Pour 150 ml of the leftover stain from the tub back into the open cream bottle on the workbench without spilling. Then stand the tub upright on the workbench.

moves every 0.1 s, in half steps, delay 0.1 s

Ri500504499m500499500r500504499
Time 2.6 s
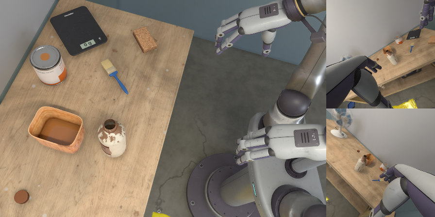C565 R567655362500600499400500507106t516488636i528615637m505616638r482616634 L575656296500600500600500493106t517512636i528385637m506384638r482384634

Ri501509496m500484501r498517493
Ri501508497m500482501r498517493
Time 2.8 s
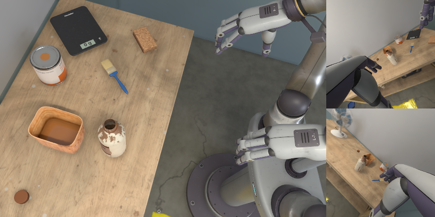C565 R567655362500600499400500507106t516488636i529617637m506615638r482618633 L575656296500600500600500493106t517512636i528385637m505384638r482384634

Ri501508496m500486502r498516492
Ri501508496m500489502r499513493
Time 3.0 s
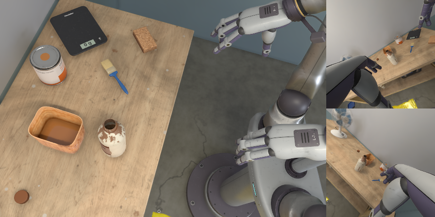C565 R567655362500600499400500507106t516488636i529623634m506601639r481631628 L575656296500600500600500493106t517512636i528385637m506384638r482384634

Ri501508496m500490502r499511494
Ri501507496m500489501r499508496
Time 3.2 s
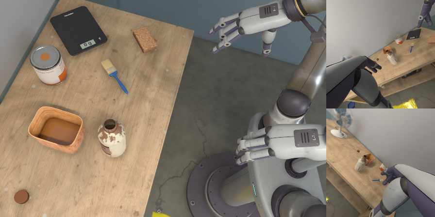C565 R567655362500600499400500507106t516488636i530628632m505595640r480639624 L575656296500600500600500493106t517512636i528385637m506384638r482384634

Ri501507495m500488500r499506496
Ri501507495m500488499
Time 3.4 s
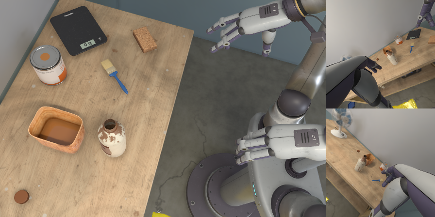C565 R567655362500600499400500507106t516488636i530632629m506588641r480644621 L575656296500600500600500493106t517512636i528385637m506384638r482384634

Ri501507495m500488499r500503498
Ri501508494m500488499
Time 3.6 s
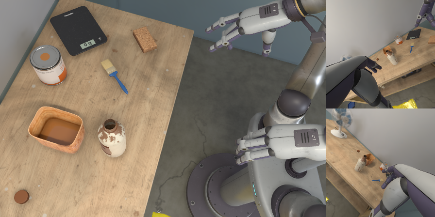C565 R567655362500600499400500507104t516487636i531638625m505579640r479647619 L575656296500600500600500493106t517512636i528385637m506384638r482384634

Ri501509493m500488498
Rm500488498
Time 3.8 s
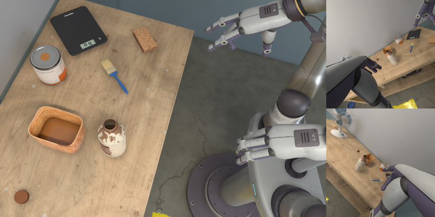C565 R567655362500600499400500507103t516487636i531641623m505573640r479648618 L575656296500600500600500493106t517512636i528385637m506384638r482384634

hold
R496502499m500495499
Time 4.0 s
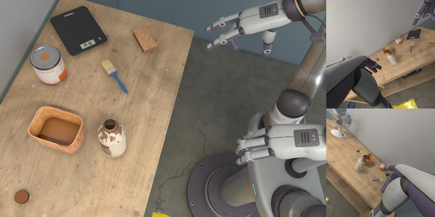C565 R567655362500600499400500507101t516487636i532646619m506564638r479648618 L575656296500600500600500493106t517512636i528385637m505384638r482384634

R492504498500498500500
R476508495499494502500
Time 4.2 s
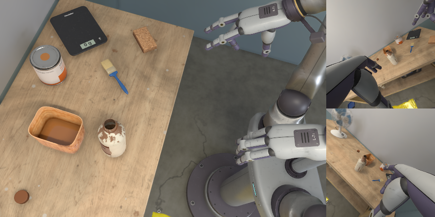C565 R566656362500600499400500507101t516487636i532646619m505563638r479648618 L575656296500600500600500493106t517512636i528385637m506384638r482384634

R457516492499490504500
R435526485496486505500
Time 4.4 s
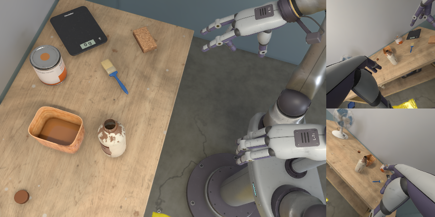C565 R563657362499600499400499504101t516488636i532646619m506563638r479648618 L575656296500600500600500493106t517512636i528385637m506384638r482384634

R421534484496482507500
R413538483495480509500
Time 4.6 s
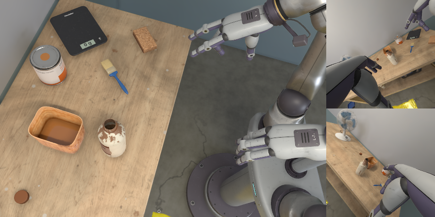C565 R553661360497600497400497496101t516488636i532646619m506563638r479648618 L575656296500600500600500493106t517512636i528385637m506384638r482384634

R412538481495480509500
R410540480495480511500
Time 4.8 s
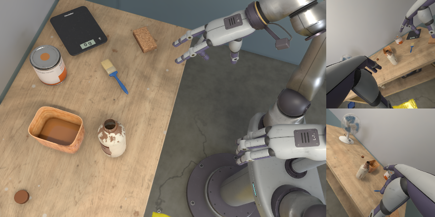C565 R546664358495600496401495490101t517488636i532646619m505563638r479648618 L575656296500600500600500493106t517512636i528385637m505384638r482384634

R407542482495480511500
R407542482495480511500
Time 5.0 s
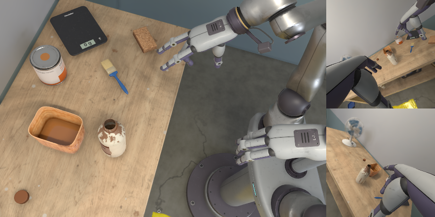C565 R536669356492599493402491483100t517488636i532646619m505563638r479648618 L575656296500600500600500493106t517512636i528385637m505384638r482384634

R410542480494480513500
R412542481494480513500
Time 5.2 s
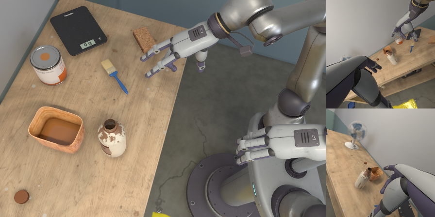C565 R523675353488599490405485474100t517488636i532646619m506563638r479648618 L575656296500600500600500493106t517512636i528385637m506384638r482384634

R412544481494482513500
R410546480496482513500
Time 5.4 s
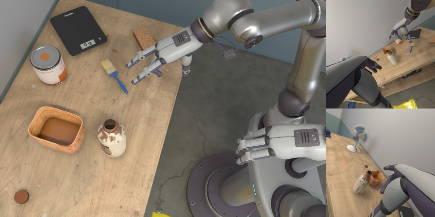C565 R515678352485598488407482469100t517488636i532646619m506563638r479648618 L575656296500600500600500493106t517512636i528385637m506384638r482384634

R412544481496484515500
R411548478496484515500
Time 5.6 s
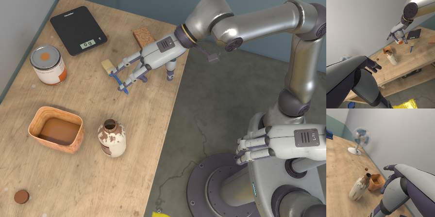C565 R506683350481597485410477463100t517488636i532646619m506563638r479648618 L575656296500600500600500493106t517512636i528385637m506384638r482384634

R414548479496484515500
R415548477496484515500
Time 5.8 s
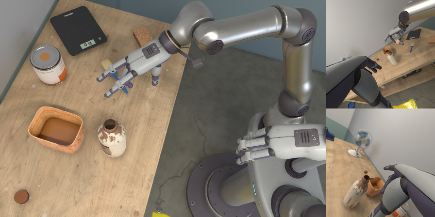C565 R496688347477596483414472458100t517488636i532646619m505563638r479648618 L575656296500600500600500493106t517512636i528385637m506384638r482384634

R415548477496486515500
R415550477495486517500
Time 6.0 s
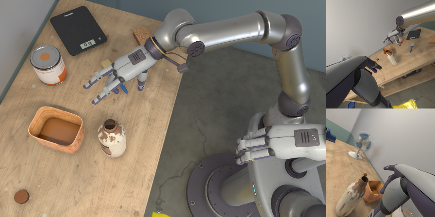C565 R486694345473594480418466453100t517488636i532646619m505563638r479648618 L575656296500600500600500493106t517512636i528385637m506384638r482384634

R417550478495486517500
R421550479497486518500
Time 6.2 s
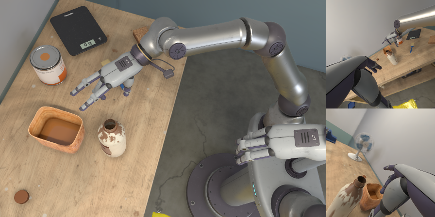C565 R477699342468592477423460449100t517488636i532646619m505563638r479648618 L575656296500600500600500493106t517512636i528385637m505384638r482384634

R425550478496488520500
R437544482495490517500
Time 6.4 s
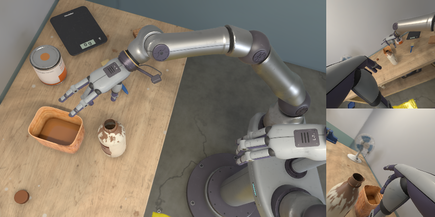C565 R468705340463589474429455446100t517488636i532646619m506563638r479648618 L575656296500600500600500493106t517512636i528385637m505384638r482384634

R452536486496492513500
R469524491497496510500
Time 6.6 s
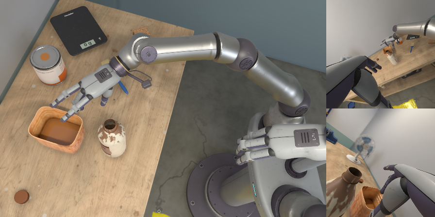C565 R461709338459587471434450444100t517488636i532646619m506563638r479648618 L575656296500600500600500493106t517512636i528385637m506384638r482384634

R485512496498498506500
R492504498
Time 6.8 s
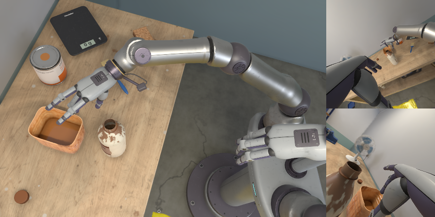C565 R458711337457585470436448444100t517488636i532646619m505563638r479648618 L575656296500600500600500493106t517512636i528385637m505384638r482384634

hold
hold
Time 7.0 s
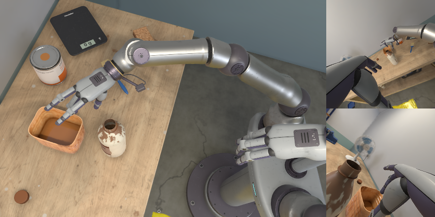C565 R458712337456585470437447443100t517488636i532646619m505563638r479648618 L575656296500600500600500493106t517512636i528385637m506384638r482384634

R500500500
R498506499
R494518498
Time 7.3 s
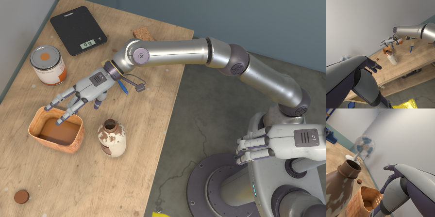C565 R457712337456585470437447443100t517488636i532646619m506563638r479648618 L575656296500600500600500493106t517512636i528385637m505384638r482384634

R488536499
R484548497
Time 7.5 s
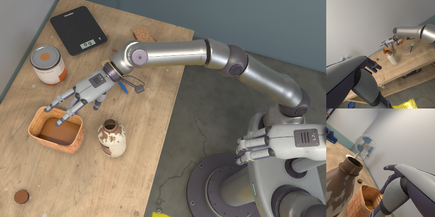C565 R457714337456585470437447443100t517488636i532646619m505563638r479648618 L575656296500600500600500493106t517512636i528385637m506384638r482384634

R482558497
R482558497
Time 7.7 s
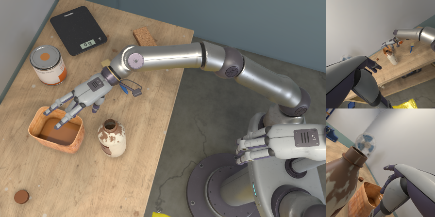C565 R454722336456585470437447444100t517488636i532646619m505563638r479648618 L575656296500600500600500493106t517512636i528385637m506384638r482384634

R486562498
R494560500
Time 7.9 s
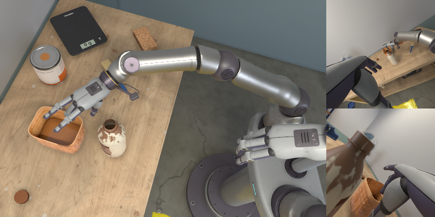C565 R453727336457585470437447443100t517488636i532646619m505563638r479648618 L575656296500600500600500493106t517512636i528385637m506384638r482384634

R508558507
R521550512
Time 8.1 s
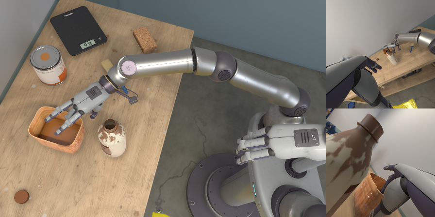C565 R453734336456585470437447443100t517488636i532646619m506563638r479648618 L575656296500600500600500493106t517512636i528385637m506384638r482384634

R523528529500502500500
R517508542499506502500
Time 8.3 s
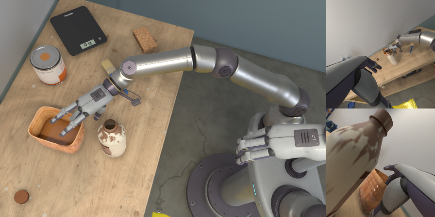C565 R455738338456585470436447444101t517488636i532646619m505564638r479648618 L575656296500600500600500493106t517512636i528385637m506384638r482384634

R511502543498506501500m500497499
R503500534498506499500m500495498
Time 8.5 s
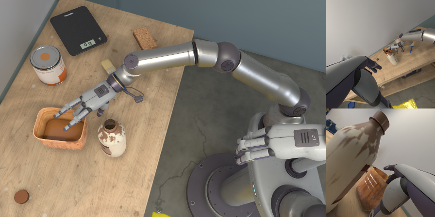C565 R457739343454584471436446446101t517488636i532646619m505565639r479648618 L575656296500600500600500493106t517512636i528385637m505384638r482384634

R500500521m500494497
R501500511m500493497
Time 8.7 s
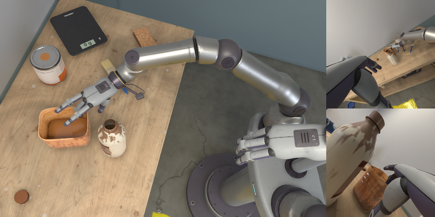C565 R457739346454584471434446447101t517488636i532646619m505563638r479648618 L575656296500600500600500493106t517512636i528385637m505384638r482384634

Rm500494497
Rm500496498
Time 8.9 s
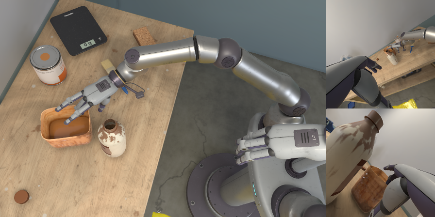C565 R457739347454584471434446447099t517488636i532646619m505560637r479648618 L575656296500600500600500493106t517512636i528385637m506384638r482384634

R499500502m500499500
Rm500504502
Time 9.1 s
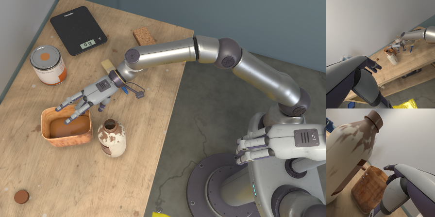C565 R457739347454584471434446447098t517488636i532646619m506559636r479648618 L575656296500600500600500493106t517512636i528385637m506384638r482384634

Rm500507503
R500500500500502500500m500508503
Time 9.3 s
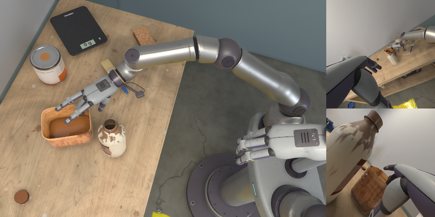C565 R457739347454584471434446447100t517488636i532646619m505561637r479648618 L575656296500600500600500493106t517512636i528385637m505384638r482384634

R500500506m500502501
R502500515500504500500m500498499
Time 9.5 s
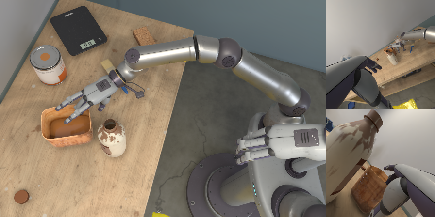C565 R457739347454584471434446448102t517488636i532646619m505566639r479648618 L575656296500600500600500493106t517512636i528385637m506384638r482384634

R501502532499508502500
R500500544499510502500m500495497
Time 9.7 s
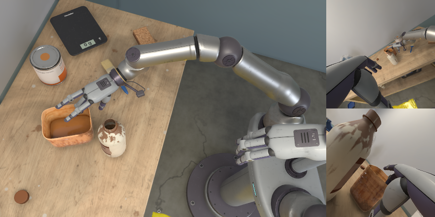C565 R457739351453584473433446450102t517488636i532646619m505566639r479648618 L575656296500600500600500493106t517512636i528385637m506384638r482384634

R500500550499512502500m500492496
R499500546499512502500m500491496
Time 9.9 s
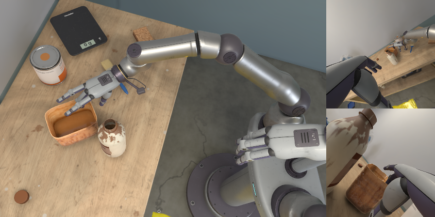C565 R457739355452584474432445452101t517487636i532646619m506564638r479648618 L575656296500600500600500493106t517512636i528385637m506384638r482384634

R498500541499510502500m500492497
R499500531498506501500m500496499
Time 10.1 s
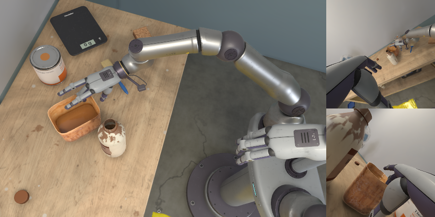C565 R457739360450583476430445455099t517487636i532646619m506559636r479648618 L575656296500600500600500493106t517512636i528385637m506384638r482384634

R498500520500504500500m500502502
Rm500508504
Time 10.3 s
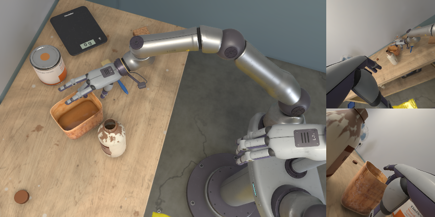C565 R457739363449583476429444457098t517488636i532646619m505557636r479648618 L575656296500600500600500493106t517512636i528385637m505384638r482384634

R499496498500502500500m500512505
R496488493m500514504
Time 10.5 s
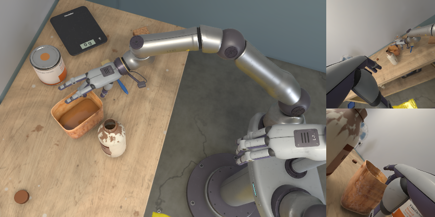C565 R456739363449583477429444457100t517488636i532646619m505561638r479648618 L575656296500600500600500493106t517512636i528385637m506384638r482384634

R497466489m500508502
R498446491m500497498
